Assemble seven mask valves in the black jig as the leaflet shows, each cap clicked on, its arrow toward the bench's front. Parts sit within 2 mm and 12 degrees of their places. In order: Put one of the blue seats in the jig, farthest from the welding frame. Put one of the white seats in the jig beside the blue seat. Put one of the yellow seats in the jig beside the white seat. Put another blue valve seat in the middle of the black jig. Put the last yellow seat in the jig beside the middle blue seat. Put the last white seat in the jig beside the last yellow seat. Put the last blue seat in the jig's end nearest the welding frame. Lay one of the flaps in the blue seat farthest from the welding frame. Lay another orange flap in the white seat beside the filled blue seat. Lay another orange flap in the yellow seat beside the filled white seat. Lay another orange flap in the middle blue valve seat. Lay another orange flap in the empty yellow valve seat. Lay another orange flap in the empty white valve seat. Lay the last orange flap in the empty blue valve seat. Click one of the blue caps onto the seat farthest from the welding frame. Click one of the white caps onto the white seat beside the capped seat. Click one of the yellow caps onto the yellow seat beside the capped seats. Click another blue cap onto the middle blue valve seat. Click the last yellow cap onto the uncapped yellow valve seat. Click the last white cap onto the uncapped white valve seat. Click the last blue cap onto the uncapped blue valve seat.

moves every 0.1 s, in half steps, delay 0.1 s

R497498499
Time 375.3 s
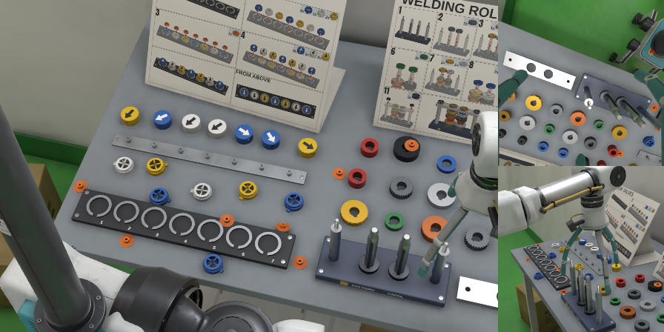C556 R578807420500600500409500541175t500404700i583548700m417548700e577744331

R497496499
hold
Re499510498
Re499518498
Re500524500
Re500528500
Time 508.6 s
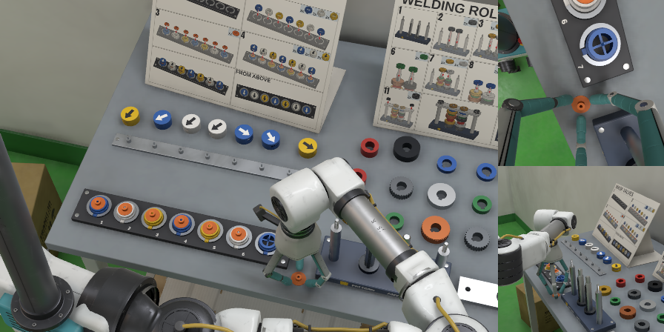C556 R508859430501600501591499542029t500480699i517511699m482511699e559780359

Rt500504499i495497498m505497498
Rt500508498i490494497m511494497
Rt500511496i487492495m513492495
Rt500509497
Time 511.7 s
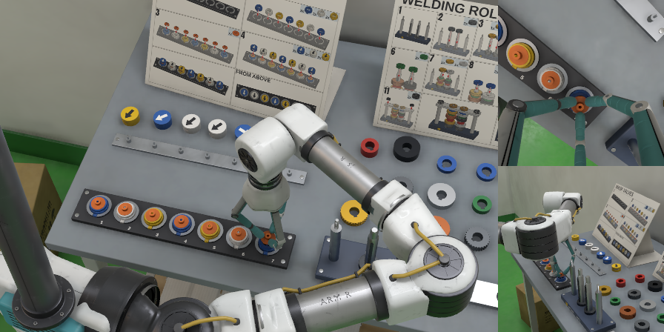C556 R494851449500600499600500491017t500486698i512507698m486507698e557775388

R497512499
R497508499
hold
hold
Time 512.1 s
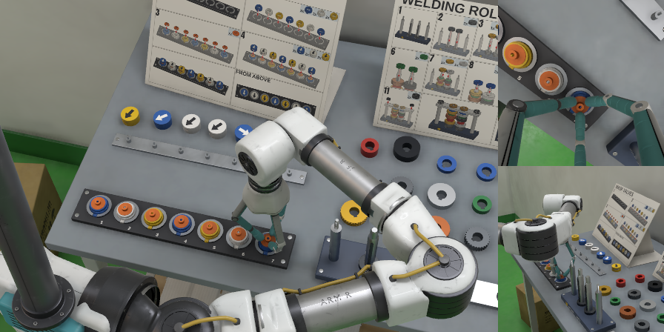C556 R494853448500600499600499491017t500486698i512507698m486507698e557776388

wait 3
R497500499
hold
hold
Rt500505498i491495497m510496497
Rt500501500i498499499m505499499
Rt500495501i505503501m498503501
Rt500493502i507504502m495504502
Rt500492502i508505502m494505502
Rt500494501i504502501
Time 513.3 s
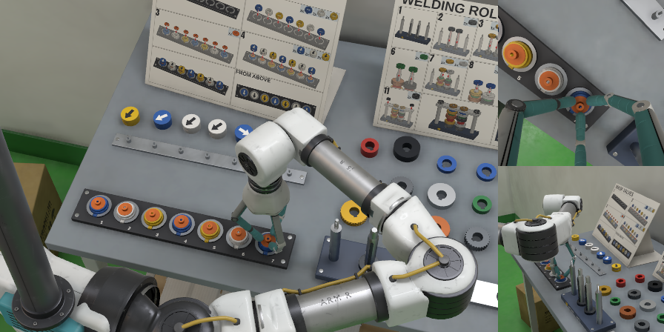C556 R494853448500600499600499491022t500482699i515509699m485508698e557776388

R499494498t500499500m494505502
R499480498m497502501
R496464506499498498500m500499500e500484500
R493458516m502499499e497480510
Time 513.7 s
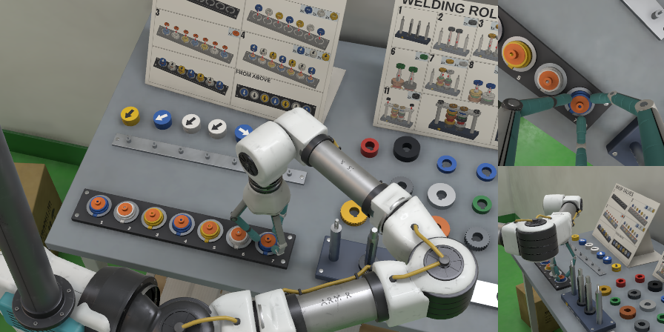C556 R494852448500600499600499491033t500477700i520511700m479513700e557776387

R488464546500492500500t500494500i505503500m496502499e490480534
R481476583500488500500t500491500i507504500m493504500e478486569
R475488620500482500500t500493500e467492600
R470494641500480500500i503502500e455496615
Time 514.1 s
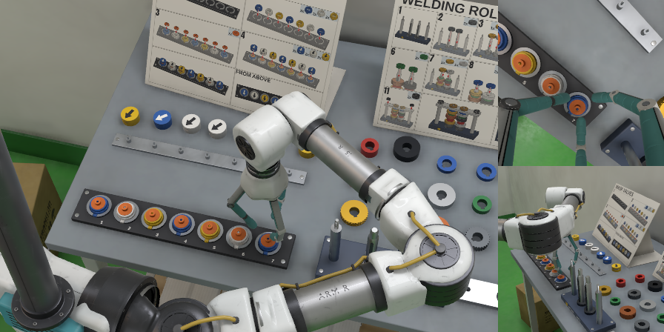C556 R493847452501600499600499493038t500474700i522513700m478513699e555772393

R468498651502478499500e449500615
R468498653503476501500e441500612
R467498655503476501500
R467496655503476501500
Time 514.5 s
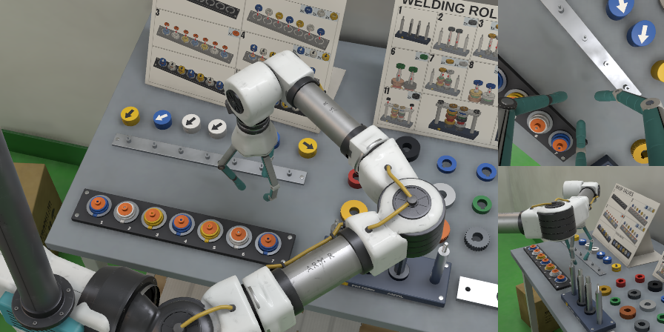C556 R488846478500600498600500506048t500469700i526515700m473515700e546772413

R468498653504478500500
R469498648504478499500
R474500624504482499500
R480502590504486499500
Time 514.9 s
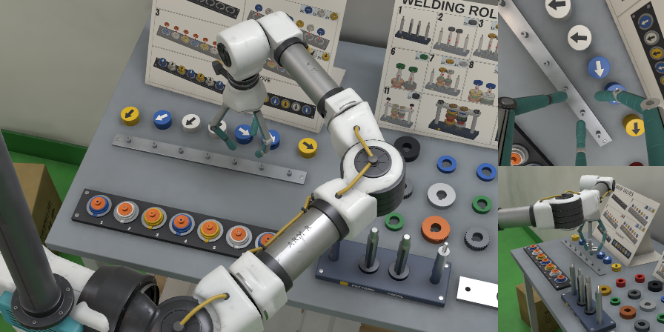C556 R483846504500600498598500519049t500469700i526515700m473515700e533772431

R488502552
hold
hold
R498500501
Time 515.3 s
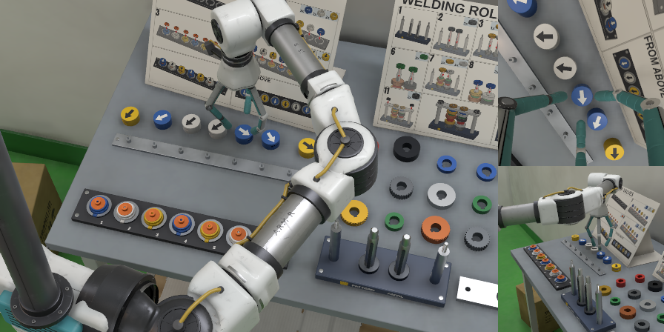C556 R481847516500600499597500525049t500469700i526515700m473515700e526773439

hold
hold
R497516499
R497532499
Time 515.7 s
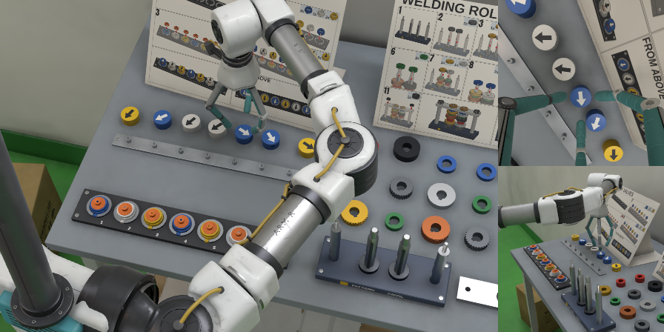C556 R481847516500600500597500525049t500469700i526515700m473515700e526773439

R497542499
R498540501
R497534499
R497530499t500501500i499500500m501499500
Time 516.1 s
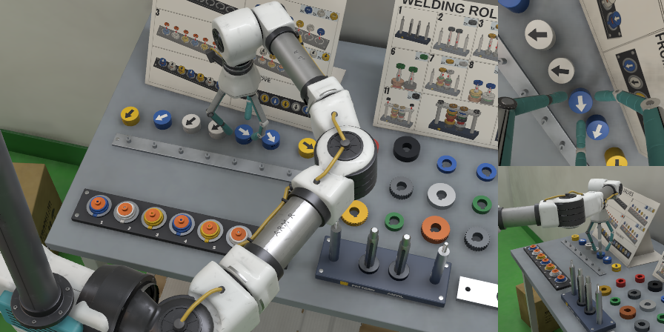C556 R481854516500600500597500525049t500469700i526515700m473515700e526776439

R497522499t500505499i493496498m507496498
R497514499t500502500i499499500m502499500
R497506499
hold
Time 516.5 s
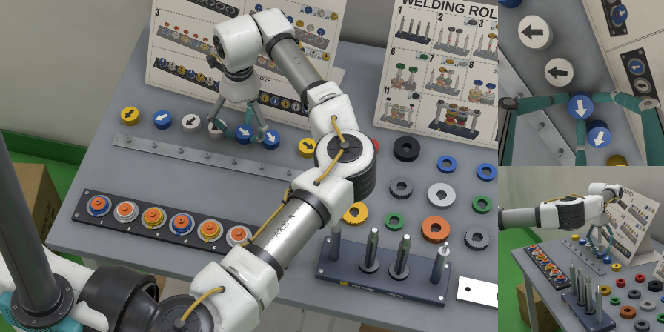C556 R481858516500600500597500525041t500472699i523513699m477513699e526778439

Rt500499500
Rt500505500i496498500m505497500
hold
Rt500505500i495498500m505497500
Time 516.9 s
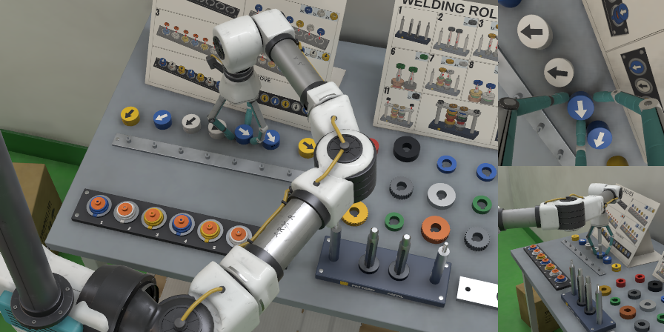C556 R481858516500600500597500525039t500474700i523513700m478513700e526779439

Rt500501500i499499500m502499500
Rt500507498i491495497m510495497
Rt500513496i483490494m517490494
Rt500517494i478488492m522487491
Rt500516495
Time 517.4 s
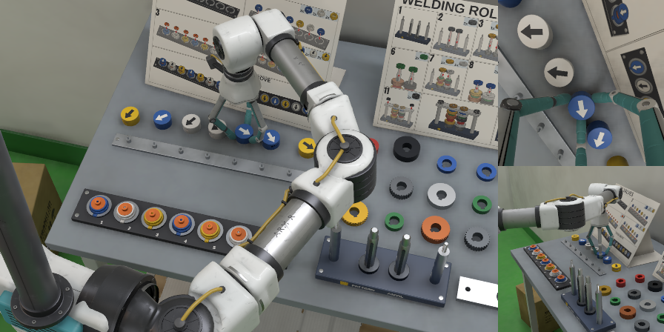C556 R481858516500600500597500525034t500477699i521512699m480512700e526779439

hold
Ri479487493
hold
hold
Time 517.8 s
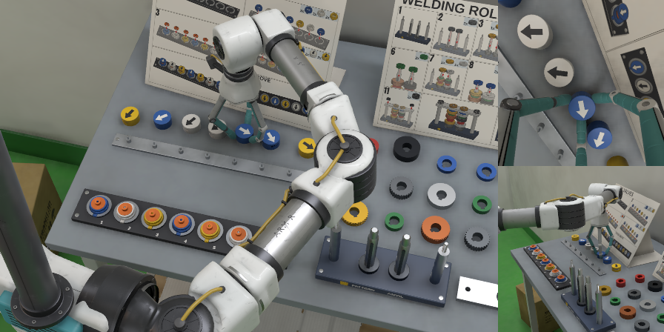C556 R481858516500600500597500525033t500478698i521512699m481512699e526779439

R497486499
R497472497
R487448494500504500500
R473432485500512500500
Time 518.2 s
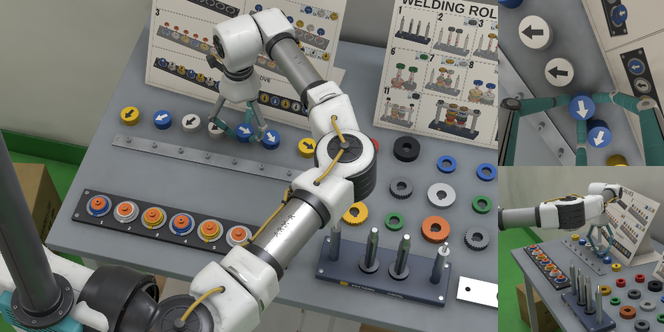C556 R481857516500600500597500525033t500478698i521512699m481512699e526778439

R437432465500528500500
R402442442500544500500i478488492m520486492
R373464426500556500500e483470511
R361480416500564500500e475478519
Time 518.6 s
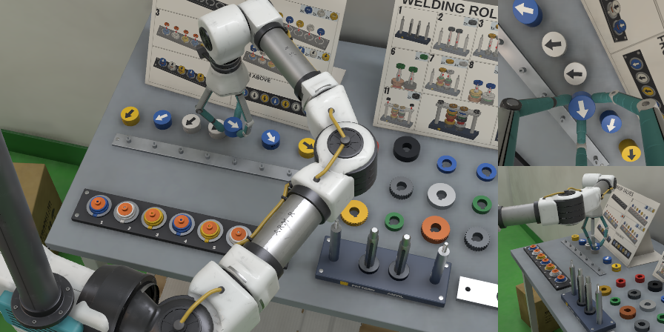C556 R476848513500600500599500516033t500478698i521512699m481512699e525773439

R356492413498568501500
R353498412498568501500
R354498414498568501500
R353498412500568500500
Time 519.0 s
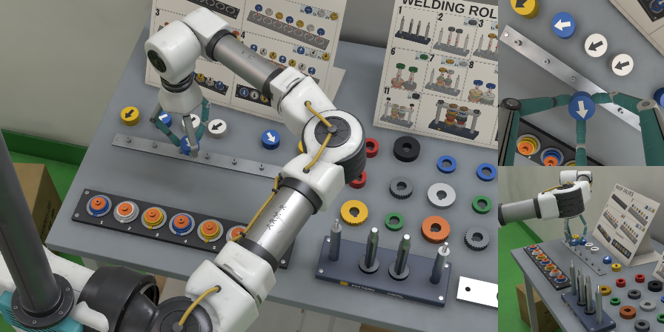C556 R453844500500600500598500481033t500478698i521512699m481511699e520769443

R353498412500570500500
R353498412500570500500
R356498415499568503500
R367500420499562503500e412486537
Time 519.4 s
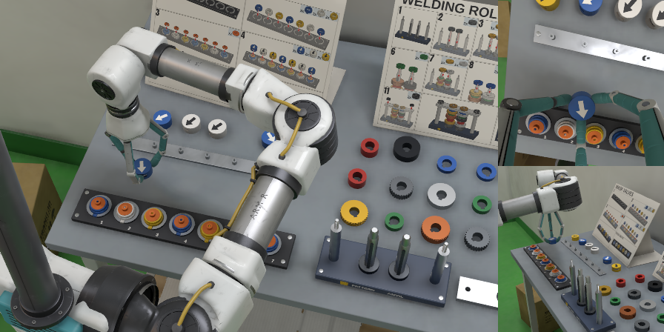C556 R427844484501600500581500441033t500478698i521512699m481511699e508767450

R398510438498548501500
R432520458500534500500
R463520478
hold
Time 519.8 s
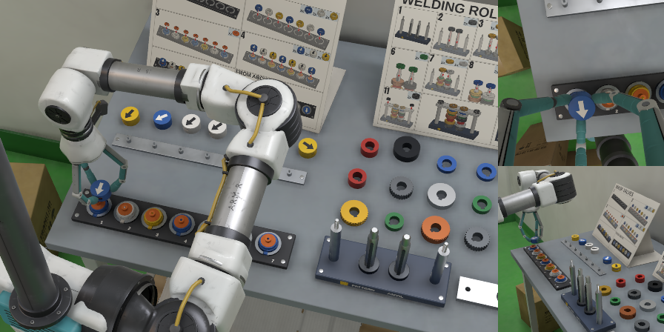C556 R409845474501600500562500421033t500478698i521512699m481511699e494765456

hold
hold
hold
R491506499496498491500t500514496m521488492
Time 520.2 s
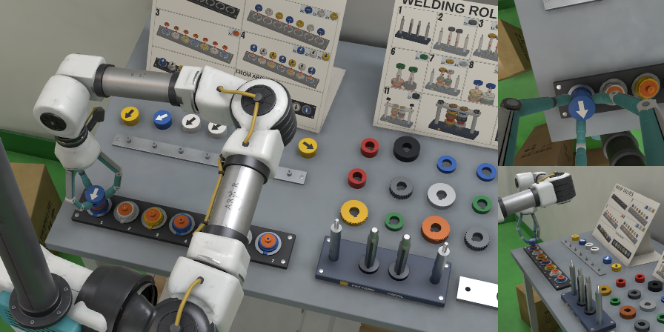C556 R406847472500600500557500418033t500478698i521512699m481511699e493766456

R487512501495498483500
R483518500492498475500
R484518502493500473500
R489514500496500478500
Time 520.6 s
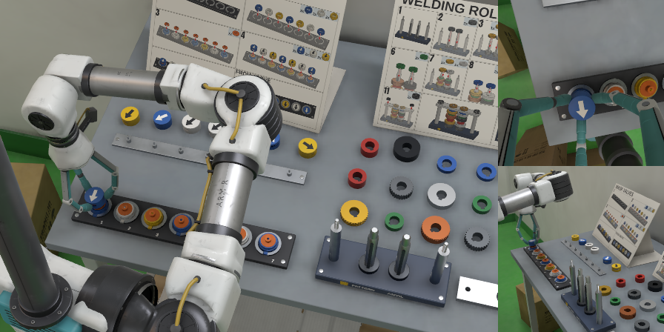C556 R406849472507600498558494419033t500478698i521512699m481512699e487765458

R494510500
R501506497
R506504498
R507502495501500504500
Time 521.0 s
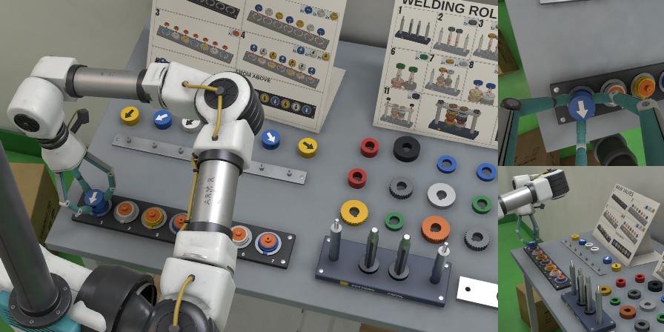C556 R405851472517598495557487419033t500478698i521512699m481512699e479765460

R505502496501500508500
R505502496503500514500
R506502498506500519500
R506502498506500521500
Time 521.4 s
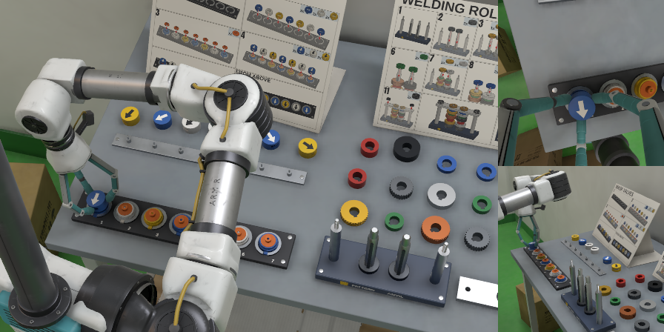C556 R406852472512599497557490419033t500478698i521512699m481512699e483766459

R506504498507500523500
hold
R501502497502500510500
hold
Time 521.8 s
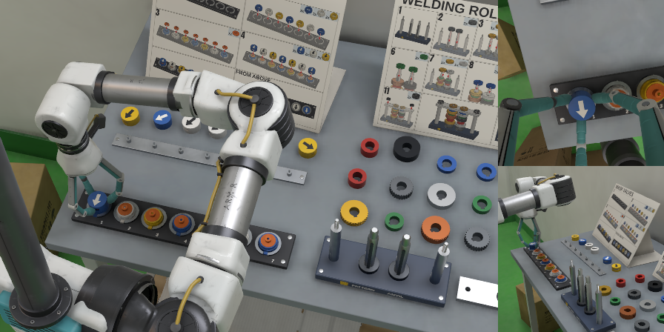C556 R407853472501600500558500418033t500478698i521512699m481512699e492768457

hold
hold
Rt500519494i472485489m526483489
R497502499t500533487i456476478m542474477
R497508499t500542481i446470468m553468467
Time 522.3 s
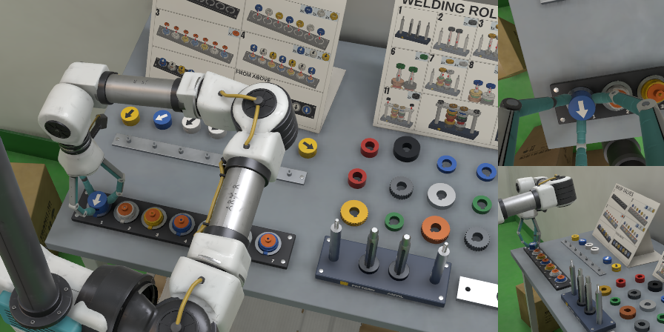C556 R407853472500600500558500418033t500478698i521512699m481512699e494769457

R497514499t500542481i446469467m554468466
R497520497
R497524497t500541482
R497528499i447469468m553468467
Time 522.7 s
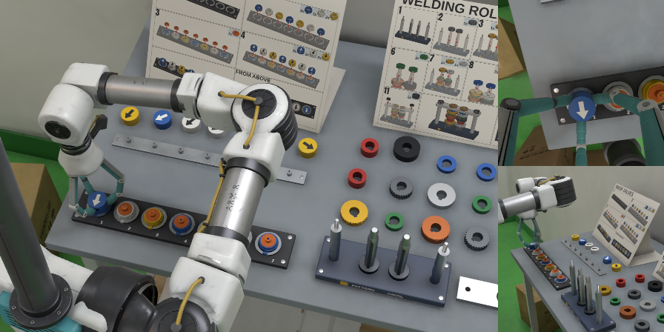C556 R406853472499600500558500418031t500479697i520513698m481511699e493769457

R497530499t500542481i447468469m553469468
hold
hold
R499518498
